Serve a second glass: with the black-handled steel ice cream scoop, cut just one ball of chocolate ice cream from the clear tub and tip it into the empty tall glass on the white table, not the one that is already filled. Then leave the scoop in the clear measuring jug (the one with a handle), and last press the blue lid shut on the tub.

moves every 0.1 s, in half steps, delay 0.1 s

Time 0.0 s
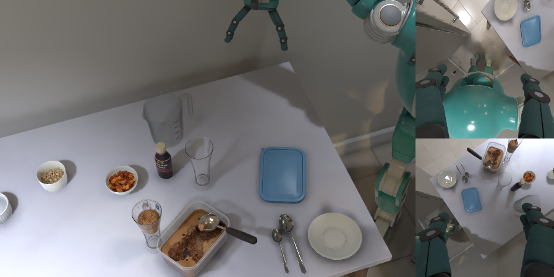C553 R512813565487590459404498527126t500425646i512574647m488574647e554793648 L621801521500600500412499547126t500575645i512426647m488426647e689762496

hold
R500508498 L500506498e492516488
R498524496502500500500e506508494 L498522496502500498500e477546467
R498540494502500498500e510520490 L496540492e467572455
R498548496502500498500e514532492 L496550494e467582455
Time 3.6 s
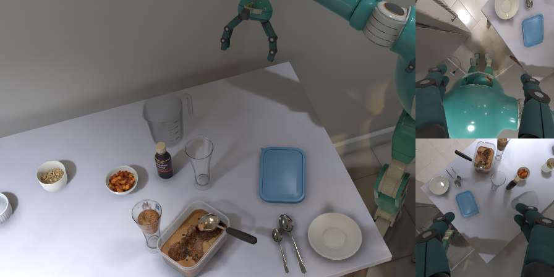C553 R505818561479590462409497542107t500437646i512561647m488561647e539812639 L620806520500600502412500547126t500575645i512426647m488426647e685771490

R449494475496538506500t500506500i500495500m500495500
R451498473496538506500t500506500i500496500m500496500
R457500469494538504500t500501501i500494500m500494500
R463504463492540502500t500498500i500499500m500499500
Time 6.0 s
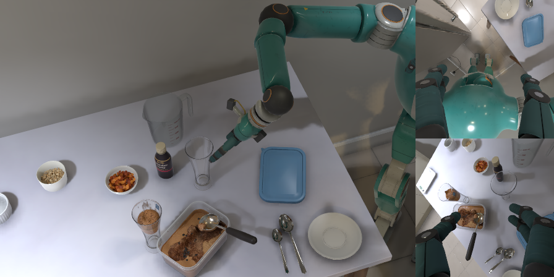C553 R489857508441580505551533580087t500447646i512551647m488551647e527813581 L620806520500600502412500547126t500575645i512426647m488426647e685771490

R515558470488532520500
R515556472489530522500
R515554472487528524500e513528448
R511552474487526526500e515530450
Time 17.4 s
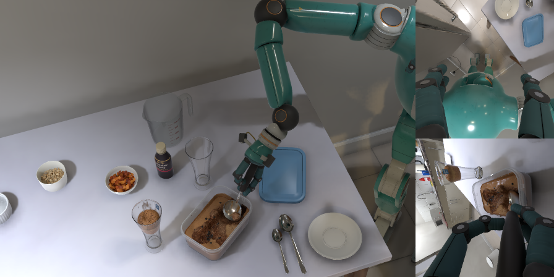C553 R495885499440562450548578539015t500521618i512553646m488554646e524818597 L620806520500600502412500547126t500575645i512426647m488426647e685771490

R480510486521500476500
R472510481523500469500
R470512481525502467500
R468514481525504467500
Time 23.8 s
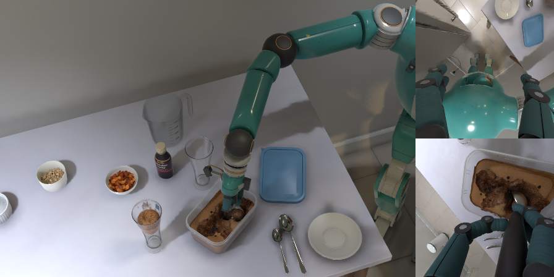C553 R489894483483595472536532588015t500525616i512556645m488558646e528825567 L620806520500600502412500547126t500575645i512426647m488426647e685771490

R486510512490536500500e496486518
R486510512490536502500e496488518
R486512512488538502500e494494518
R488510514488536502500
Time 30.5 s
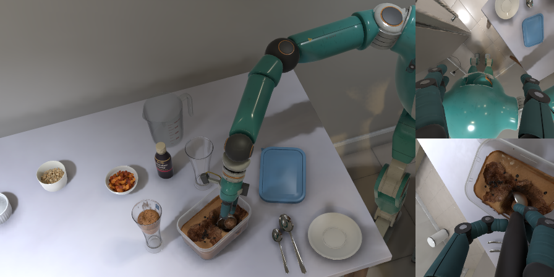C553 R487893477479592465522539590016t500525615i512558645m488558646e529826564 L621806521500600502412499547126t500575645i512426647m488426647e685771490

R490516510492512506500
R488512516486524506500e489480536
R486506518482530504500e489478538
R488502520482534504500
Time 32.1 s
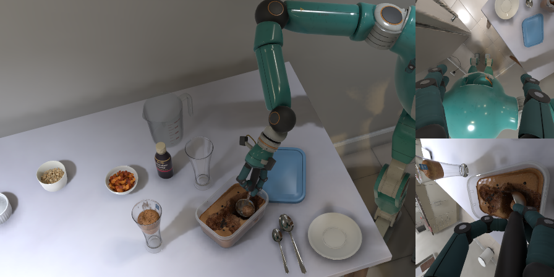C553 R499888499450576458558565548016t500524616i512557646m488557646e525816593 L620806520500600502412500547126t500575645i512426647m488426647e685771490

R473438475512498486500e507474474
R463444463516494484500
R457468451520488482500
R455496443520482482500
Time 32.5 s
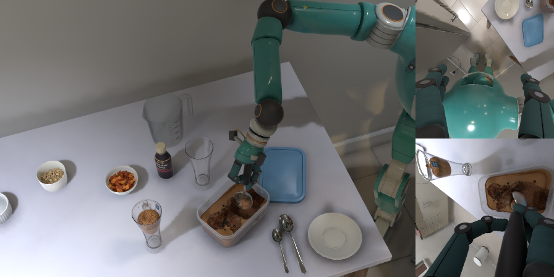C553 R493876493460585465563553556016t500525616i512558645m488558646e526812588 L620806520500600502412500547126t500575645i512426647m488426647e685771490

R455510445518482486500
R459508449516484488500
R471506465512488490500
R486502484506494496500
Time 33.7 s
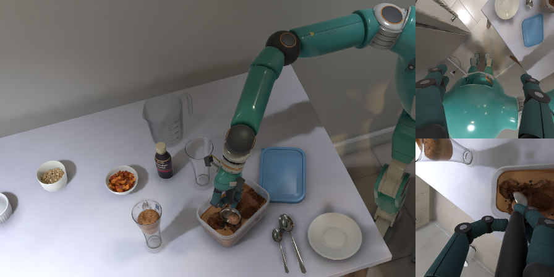C553 R483883479471591471560541568016t500525616i512558645m488558646e530819564 L620806520500600502412500547126t500575645i512426647m488426647e685771490

R498524492
R500526492498500502500
R500530492
R496534494
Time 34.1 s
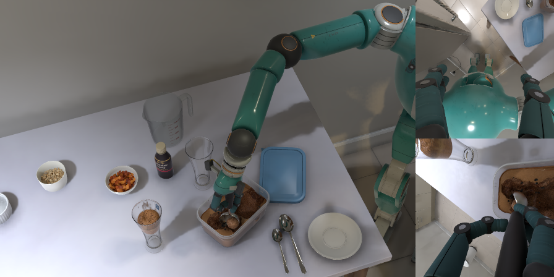C553 R483885477469590470560543568016t500525615i512558645m488558646e531821563 L621806520500600502412499547126t500575645i512426647m488426647e685771490

R496538492
R498542490
R498546488
R498544490
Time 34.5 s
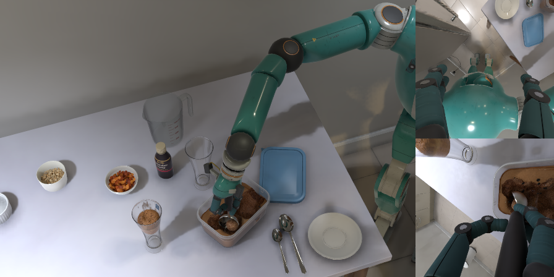C553 R482887476470591471560542568016t500525615i512558645m488557646e531823560 L621806521500600502412499547126t500575645i512426647m488426647e685771490

R498540492
hold
hold
hold
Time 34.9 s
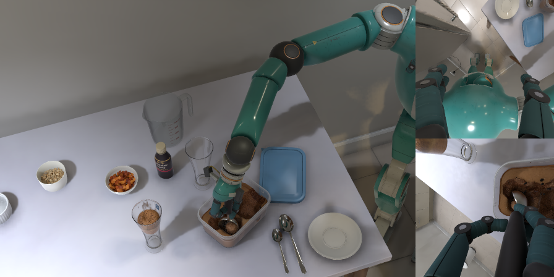C553 R482889475470591471560541568015t500525615i512559645m488557646e532824559 L621807521500600502412500547126t500575645i512426647m488426647e685772490

R494528502494514500500
R488530506494528498500
R484532508494534496500
R484532508492536496500
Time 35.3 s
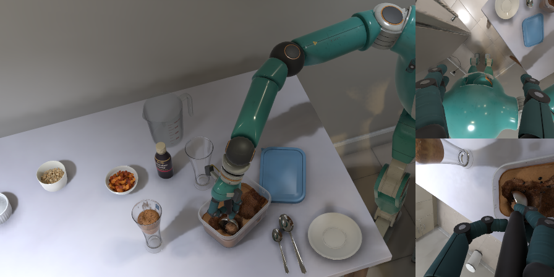C553 R481890477468591474569541560016t500525615i512558645m488557646e532824558 L621806521500600502412499547126t500575645i512426647m488426647e685771490

R486532510492538496500
R488530510492538496500
R488530510494540498500
R490530510494540498500
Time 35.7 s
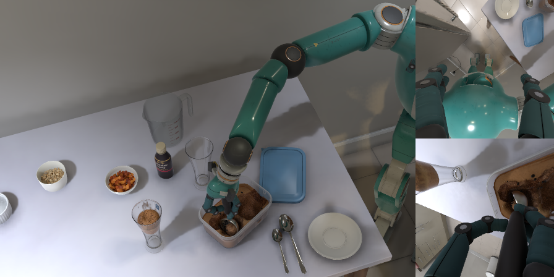C553 R478891480466592479584539539015t500525615i512559645m488557646e533825557 L621806521500600502412500547126t500575645i512426647m488426647e685771490

R490530510492540498500
R490530512494538498500
R492530512494538498500
R496530512494540500500
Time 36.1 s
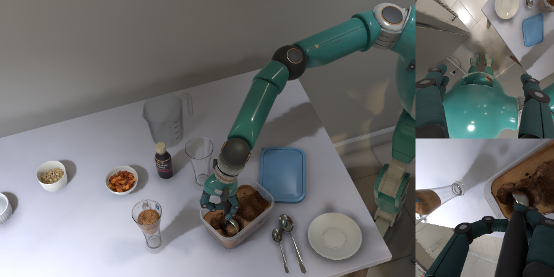C553 R477891483466593485591537517014t500526615i512559645m488555646e533825556 L621806521500600502412499547126t500575645i512426647m488426647e685771490

R498530514496542500500
R500530514496540500500
R500530514496540500500e502500496
R502528514498540500500
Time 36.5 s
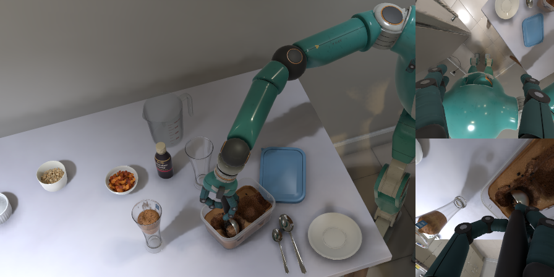C553 R476892487466594491594533487014t500525615i512561645m488552647e533825556 L621806521500600502412499547126t500575645i512426647m488426647e685771490

R502528514498538500500
R500528514498538500500
R500526514498536500500
R500526514500534500500
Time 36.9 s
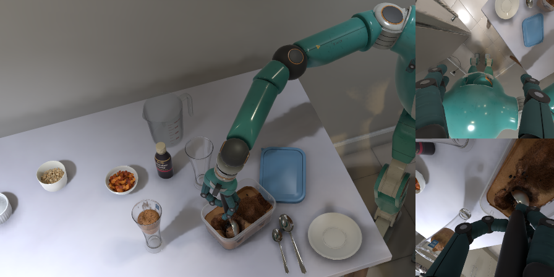C553 R477893491468595497588529462014t500526615i512562645m488552646e534825555 L621806521500600502412499547126t500575645i512426647m488426647e685771490

R498524508502522502500
hold
hold
hold
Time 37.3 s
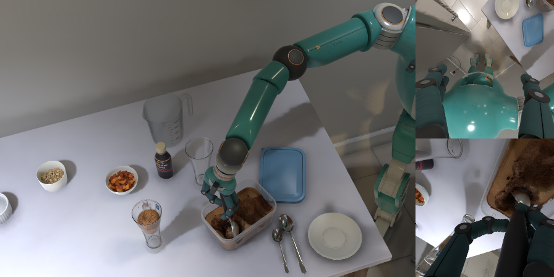C553 R477894492469595500583527452015t500526615i512563645m488554646e534825555 L621806521500600502412499547126t500575645i512426647m488426647e685771490

R504516492510496514500
R512510484519488524500
R516508480523484529500
R516508480523482529500
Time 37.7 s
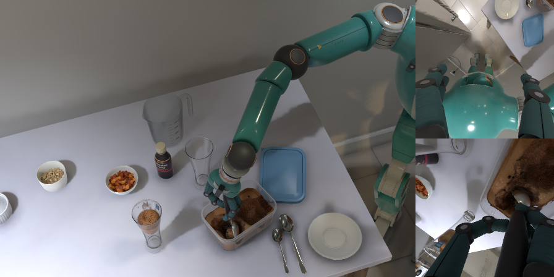C553 R479892490461592502583537458014t500526615i512561645m488553646e534823554 L621806521500600502412500547126t500575645i512426647m488426647e685771490

R512510480521476526500
R506514482516470520500
R502516486512466514500
R498518488510466510500
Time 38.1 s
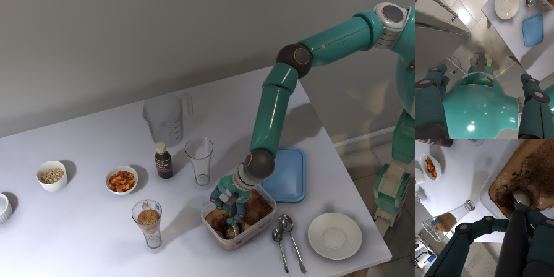C553 R481891485448585501583551479014t500526615i512561645m488553646e536821552 L621806521500600502412500547126t500575645i512426647m488426647e685771490

R498518488510464506500
R496518488510462506500
R496518488508462506500
R498518490508464504500
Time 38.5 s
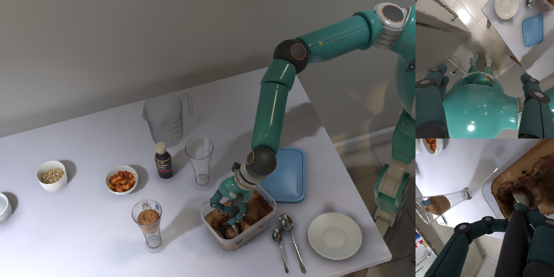C553 R481891482446584490584554504014t500526615i512561645m488552647e534819555 L621806521500600502412499547126t500575645i512426647m488426647e685771490

R498518492506464504500
R500518492504462504500
R500518492504462504500e492496520
R500518492504462504500
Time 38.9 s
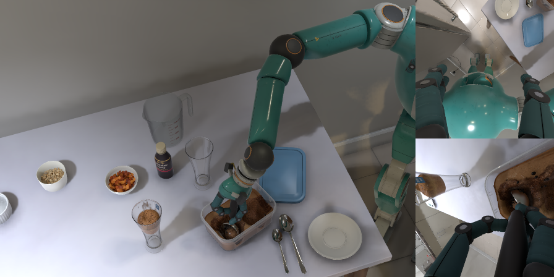C553 R482891480450584480581554524014t500525615i512561645m488552647e532819560 L621806521500600502412499547126t500575645i512426647m488426647e685771490

R500516492504462504500
R500518492504462504500i500486502m500496500
R500518492502462504500i500485502
R502516494502460502500m500497500
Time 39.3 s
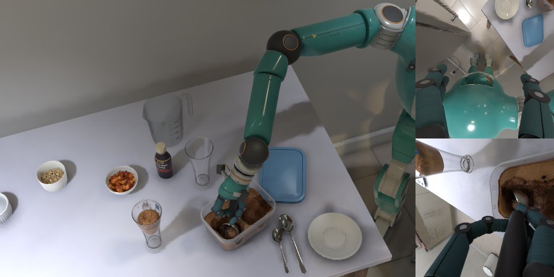C553 R483891477457584467569554548013t500526615i512562645m488550647e531819564 L621806520500600502412499547126t500575645i512426647m488426647e685772490

R502516494502460502500
R502516494502462504500
R506516496500462504500
R506516500500462504500
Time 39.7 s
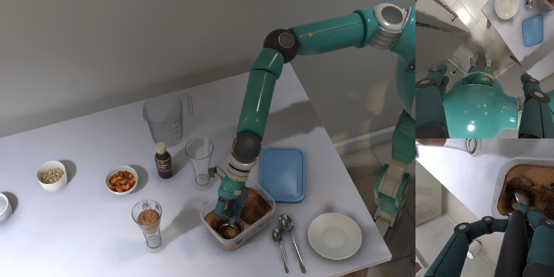C553 R484891475468584457553554566014t500525615i512561645m488551647e529821567 L621806520500600502412499547126t500575645i512426647m488426647e685772490

R506516500500462504500
R506514498500462504500
R506514498500462504500
R506514498500462504500
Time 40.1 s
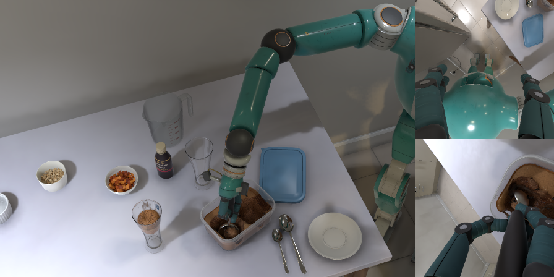C553 R486891474478584450535555576013t500525615i512561645m488550647e527824570 L621806520500600502412499547126t500575645i512426647m488426647e685772490

R508514500500460504500
R508514500500460504500
R508516502500462504500
R510516504500462504500
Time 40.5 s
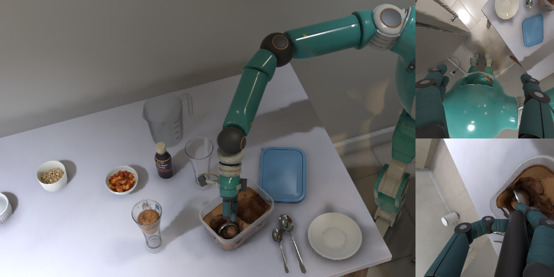C553 R489891473493584446510555583013t500526615i512562645m488551647e527827571 L621806520500600502412499547126t500575645i512426647m488426647e685772490

R510516504500460504500
R510516504502460504500
R512516504502460504500
R512516502500462504500
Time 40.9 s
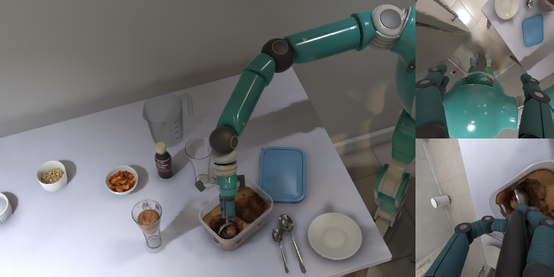C553 R492891474506584446486554583013t500525615i512562645m488549647e527831569 L621806520500600502412500547126t500575645i512426647m488426647e685772490

R512514504500464504500
R510514504500468502500
R506514502500478500500
hold
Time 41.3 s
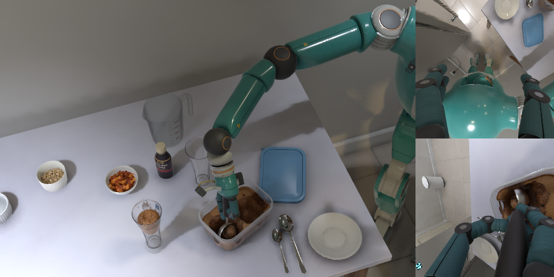C553 R494892474516584449465553577013t500525615i512562645m488549647e528834565 L620806520500600502412500547126t500575645i512426647m488426647e685772490

hold
hold
R494512498500512496500
R488508494502524492500
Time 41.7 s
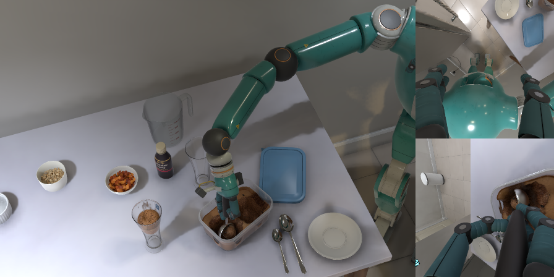C553 R494892474516584449465553577013t500526615i512562645m488550647e529834564 L621806520500600502412500547126t500575645i512426647m488426647e685772490

R484504494502530490500
R484500494500534488500
R486498498498536490500
R488498502494534494500
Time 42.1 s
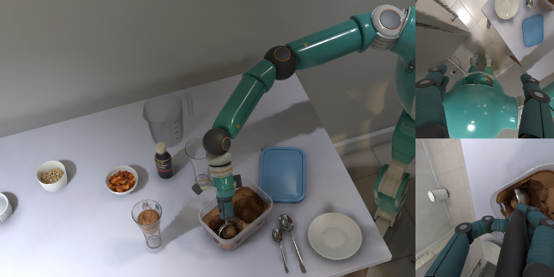C553 R491891473510584447487554583014t500525615i512563645m488550647e529833564 L620806520500600502412500547126t500575645i512426647m488426647e685772490

R492496508490534496500e485478548
R494496510488534498500e485474546
R494498510488534498500
R496500510488534498500
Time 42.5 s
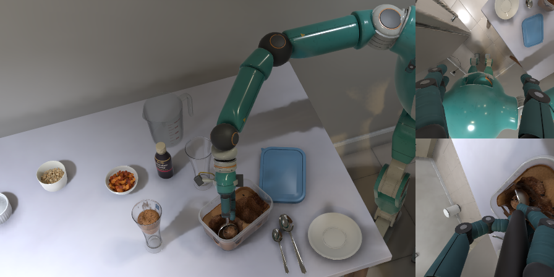C553 R489890474497580440509560579014t500526615i512563645m488551647e526829573 L620806520500600502412500547126t500575645i512426647m488426647e685771490

R496498510488534500500
R498498512488534500500
R502500512486528504500
R504502512486524508500
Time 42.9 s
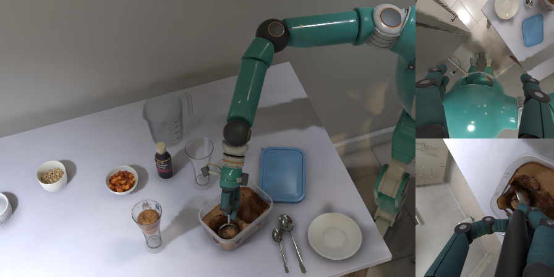C553 R488890477483575436526566570014t500526615i512564645m488551647e524824581 L620806520500600502412500547126t500575645i512426647m488426647e685771490

R508504512488520508500
R510504510486518508500
R510506508486518508500
R510506508486518510500
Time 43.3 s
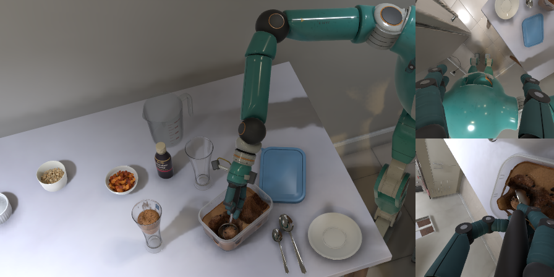C553 R489889480466566432531575558014t500526615i512564645m488551647e524820585 L620806520500600502412500547126t500575645i512426647m488426647e685771490

R510506508482522512500
R510504510478526514500
R508504510478526514500
R506502508482522512500e496554508
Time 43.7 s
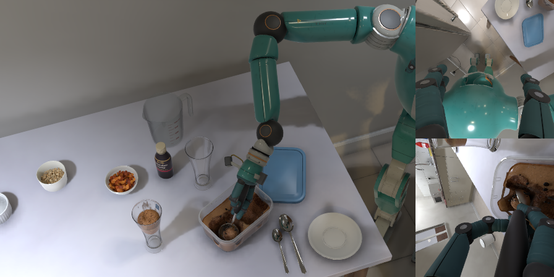C553 R492889482450554432531584544014t500526615i512564645m488551647e523825590 L620806520500600502412500547126t500575645i512426647m488426647e685771490

R502498504488512508500e496544512
hold
hold
hold
